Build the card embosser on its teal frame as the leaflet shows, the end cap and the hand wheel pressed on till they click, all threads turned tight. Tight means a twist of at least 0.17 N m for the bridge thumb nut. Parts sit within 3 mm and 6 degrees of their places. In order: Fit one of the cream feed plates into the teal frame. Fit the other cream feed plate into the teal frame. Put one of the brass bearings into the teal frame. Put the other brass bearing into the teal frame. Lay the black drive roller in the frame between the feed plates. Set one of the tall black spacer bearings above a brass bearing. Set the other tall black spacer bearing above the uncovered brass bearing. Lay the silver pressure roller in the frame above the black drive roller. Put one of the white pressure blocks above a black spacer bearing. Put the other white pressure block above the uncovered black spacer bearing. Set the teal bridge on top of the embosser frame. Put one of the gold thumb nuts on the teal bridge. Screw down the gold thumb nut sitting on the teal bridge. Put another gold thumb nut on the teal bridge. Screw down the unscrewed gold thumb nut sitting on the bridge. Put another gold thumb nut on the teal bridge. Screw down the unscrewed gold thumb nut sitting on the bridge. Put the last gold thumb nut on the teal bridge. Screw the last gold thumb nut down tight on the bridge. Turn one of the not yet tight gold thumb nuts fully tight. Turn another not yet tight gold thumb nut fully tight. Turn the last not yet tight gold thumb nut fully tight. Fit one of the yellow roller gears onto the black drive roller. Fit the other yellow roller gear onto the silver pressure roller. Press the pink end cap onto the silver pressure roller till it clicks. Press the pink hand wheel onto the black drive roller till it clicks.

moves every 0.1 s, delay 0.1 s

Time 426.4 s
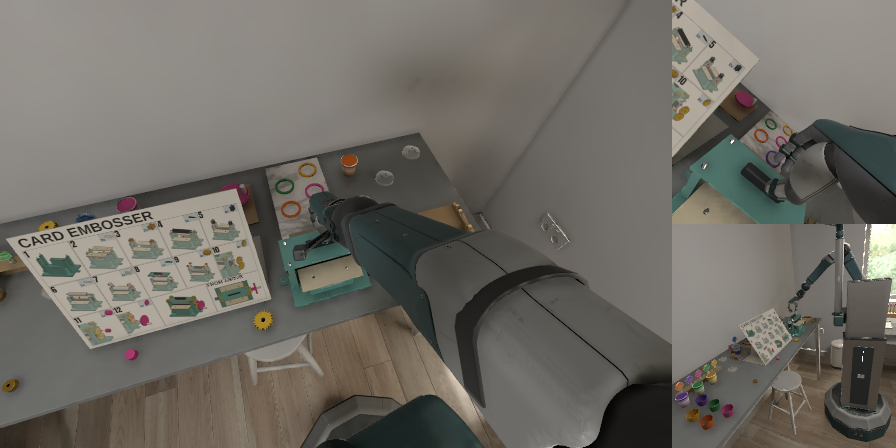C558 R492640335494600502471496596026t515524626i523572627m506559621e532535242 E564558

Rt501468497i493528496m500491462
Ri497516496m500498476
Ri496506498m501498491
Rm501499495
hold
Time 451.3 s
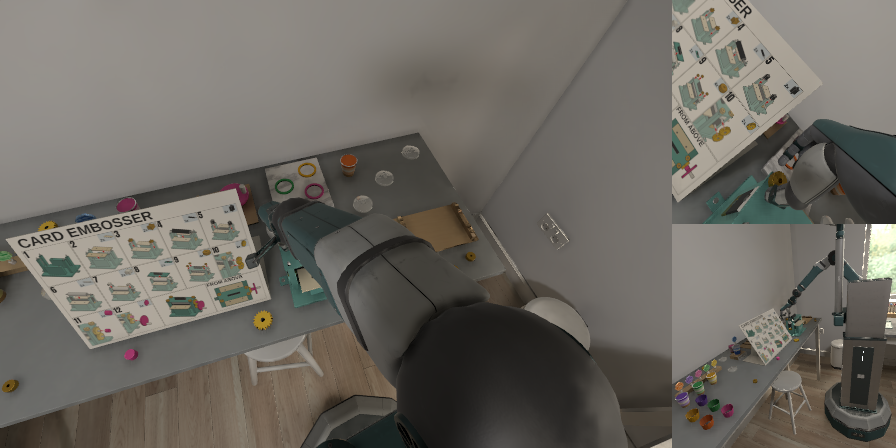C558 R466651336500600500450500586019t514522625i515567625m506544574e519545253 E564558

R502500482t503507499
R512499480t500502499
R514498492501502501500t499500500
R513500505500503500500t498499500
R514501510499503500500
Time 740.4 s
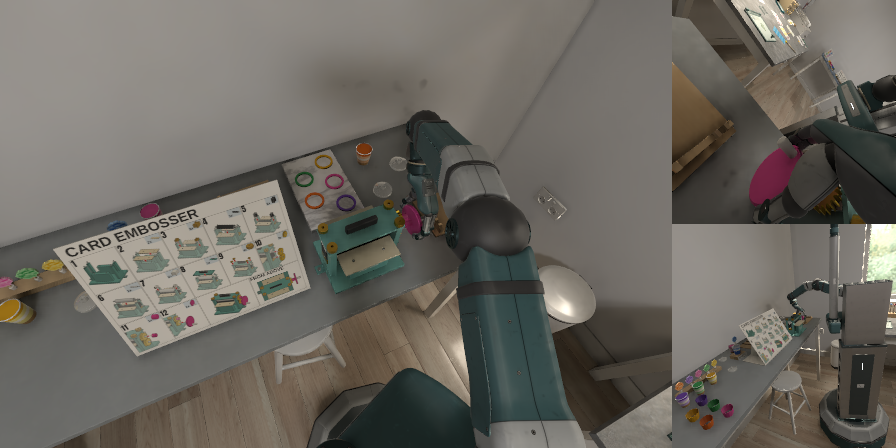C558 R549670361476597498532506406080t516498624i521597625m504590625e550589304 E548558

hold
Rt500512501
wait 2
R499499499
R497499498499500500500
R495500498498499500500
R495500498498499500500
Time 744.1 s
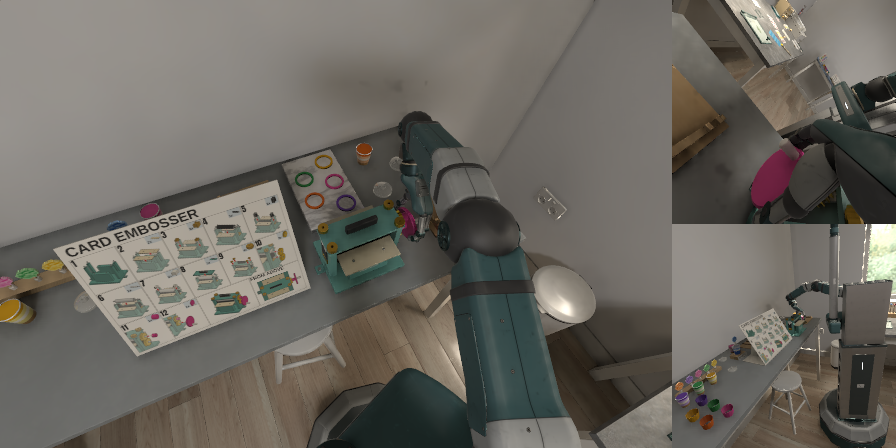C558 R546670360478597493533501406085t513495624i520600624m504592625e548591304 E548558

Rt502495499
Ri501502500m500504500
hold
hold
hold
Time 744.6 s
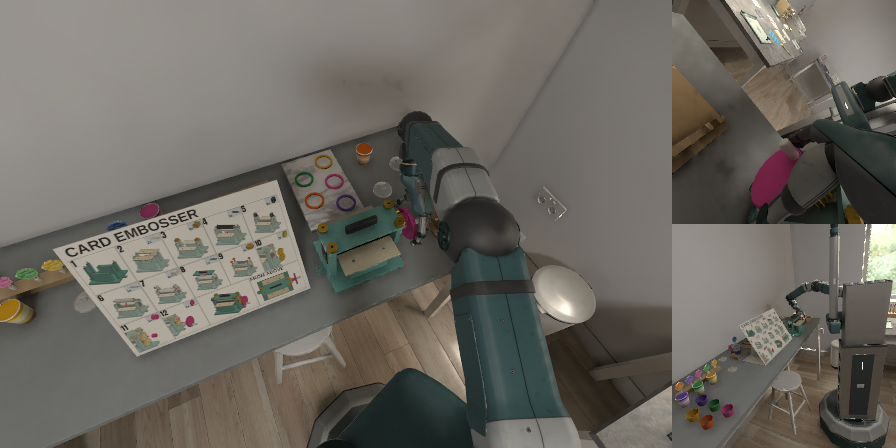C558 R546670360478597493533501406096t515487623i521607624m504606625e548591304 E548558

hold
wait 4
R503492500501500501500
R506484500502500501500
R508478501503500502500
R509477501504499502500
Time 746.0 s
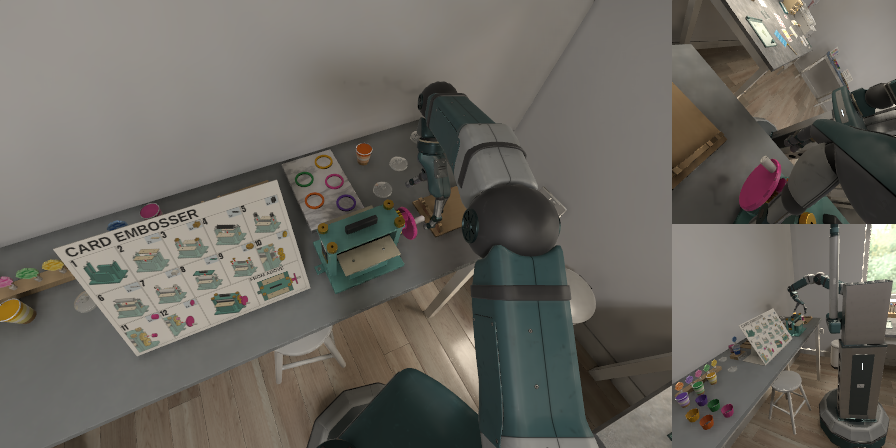C558 R551649364476597506532514406096t515487623i521606624m504606625e551576299 E548558

R496460517507503498500
R497470514506503498500
R499481509504502499500
R500491504
hold
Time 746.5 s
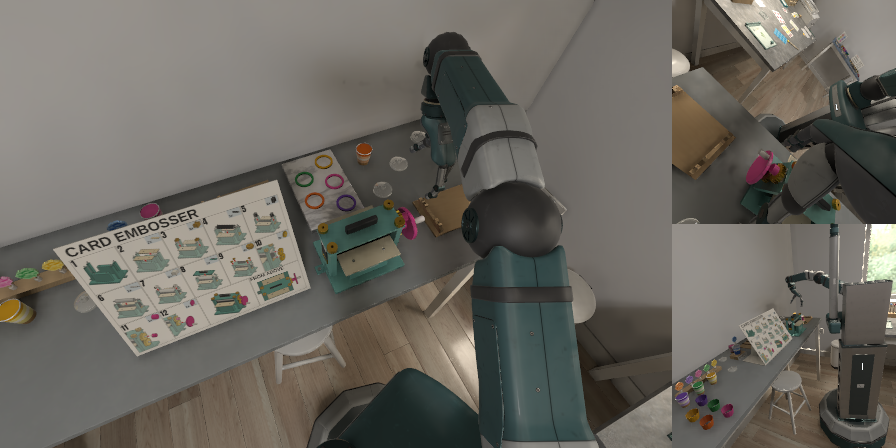C558 R550633371479596517529522407096t515487623i521606624m504606625e550576299 E548558

hold
hold
hold
hold
hold
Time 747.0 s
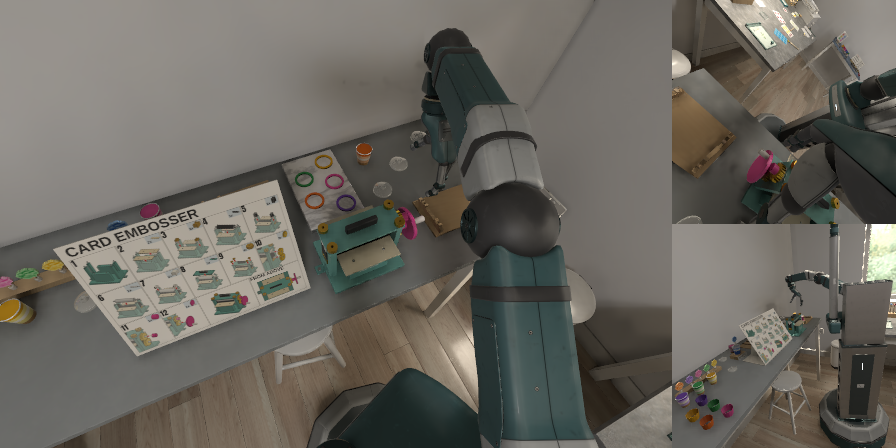C558 R550633372479596517529523407096t515487623i521606624m504606625e550576299 E548558

hold
hold
hold
hold
hold
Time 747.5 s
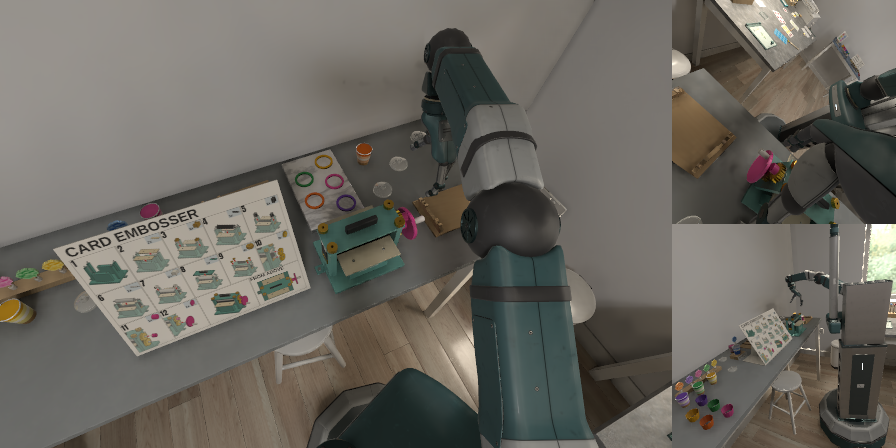C558 R550633372479596517529523407096t515487623i521606624m504606625e550576299 E548558

done
